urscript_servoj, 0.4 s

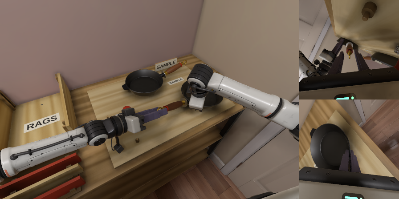R joints 45 47 -52 102 -144 101 168, 506 -360 39, 23 -37 -90, -73 55 -41, 5. L joints 60 22 -94 88 54 0 43, 492 -164 86, 31 -91 -26, 72 41 -56, 40. Torso joints 369. Head -16 46. Camera 147 -22 539, 67 -19 -72, -27 -96 0
servoj([0.7851, 0.8216, -0.9126, 1.7806, -2.5087, 1.7621, 2.9353]) # right
rq_move(245) # right
servoj([1.0438, 0.3806, -1.6459, 1.5396, 0.9425, 0.0007, 0.7519]) # left
rq_move(175) # left
set_torso([0.369])
set_head([-0.2768, 0.8057])

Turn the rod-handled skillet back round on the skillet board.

servoj([0.7868, 0.8192, -0.9089, 1.7704, -2.4976, 1.7600, 2.9294]) # right
rq_move(255) # right
servoj([1.0790, 0.3771, -1.6967, 1.5325, 1.2962, 0.0449, 1.2955]) # left
set_head([-0.2743, 0.8045])
